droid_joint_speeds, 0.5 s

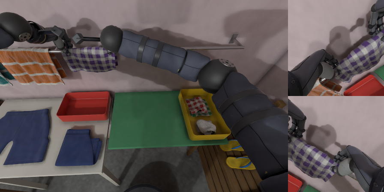R joints 83 -1 -77 75 25 -69 74, 671 156 1208, 39 20 -90, 90 11 42, 13, tips 15 31 126, 21 59 127, 4 59 127, -13 57 122, -28 52 109. L joints 111 62 -110 96 66 -44 44, 664 336 1207, 27 -1 -96, -96 5 -27, 12, tips 15 -33 126, 20 -61 127, 4 -59 127, -13 -58 123, -28 -52 109. Torso joints 820. Base. Head 0 50. Camera 133 1 1527, 64 0 -77, 0 -100 0

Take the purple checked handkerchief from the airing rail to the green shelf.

[0.01, 0.00, 0.01, -0.02, 0.03, 0.00, -0.02, 1.00, -0.001, -0.001, 0.000, 0.002, 0.001, 0.001, 0.000, 0.000, 0.000, 0.000, 0.000, 0.000, 0.000, 0.000, 0.000, 0.01, -0.01, 0.01, -0.03, 0.04, -0.01, -0.04, 1.00, 0.001, 0.003, 0.002, 0.000, 0.000, 0.000, 0.000, 0.000, 0.000, 0.000, 0.000, 0.000, 0.000, 0.000, 0.000, -0.001, -0.001, 0.000, 0.001, 0.00, 0.00]
